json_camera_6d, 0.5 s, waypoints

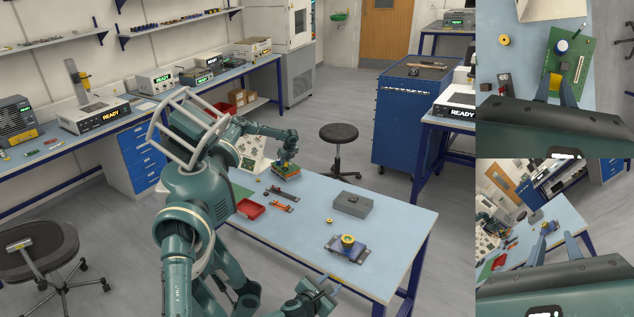R 287 379 1029, 67 -15 73, 66 57 -49, 36. L 268 21 1908, -7 66 75, 87 -32 37, 20. Base. Camera 1883, -12 -86 -50
{"right": {"position": [0.287, 0.379, 1.029], "rotation": [0.343, -0.808, -0.479, 0.657, 0.571, -0.492], "gripper": 0.036}, "left": {"position": [0.268, 0.021, 1.908], "rotation": [-0.486, -0.677, 0.552, 0.871, -0.322, 0.371], "gripper": 0.020}, "base": [0.000, 0.000, 0.000]}

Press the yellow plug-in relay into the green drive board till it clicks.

{"right": {"position": [0.287, 0.379, 1.029], "rotation": [0.344, -0.808, -0.479, 0.658, 0.571, -0.491], "gripper": 0.036}, "left": {"position": [0.269, 0.032, 1.914], "rotation": [-0.485, -0.672, 0.559, 0.872, -0.321, 0.371], "gripper": 0.000}, "base": [0.000, 0.000, 0.000]}
